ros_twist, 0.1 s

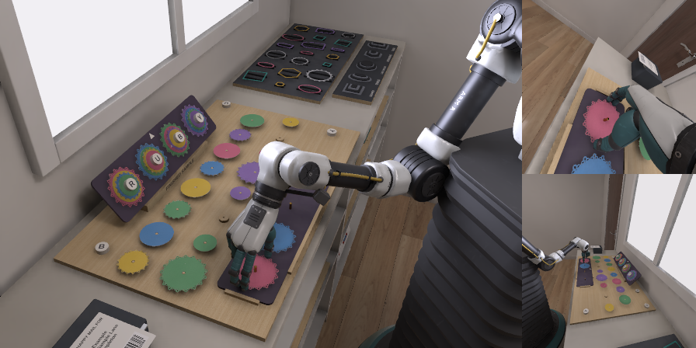R 551 -150 33, 1 1 -100, 82 57 2, 82, tips 15 -1 124, 24 96 125, 7 95 125, -10 41 63, -21 39 57. Base. Camera 793 435 756, -31 -73 -61, -93 38 2

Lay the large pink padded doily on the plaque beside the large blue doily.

twist: {linear: {x: 0.001, y: 0.001, z: 0.026}, angular: {x: 0.00, y: 0.00, z: 0.00}}
gripper: {position: 0.085}
thumb: {thumb_x: 0.000, thumb_y: 0.000, thumb_z: 0.000}
index: {index_x: 0.000, index_y: 0.000, index_z: 0.000}
middle: {middle_x: 0.000, middle_y: 0.000, middle_z: 0.000}
ring: {ring_x: 0.000, ring_y: 0.000, ring_z: 0.000}
little: {little_x: -0.004, little_y: -0.002, little_z: 0.021}
cmd_vel: {linear: {x: 0.000, y: 0.000}, angular: {z: 0.00}}
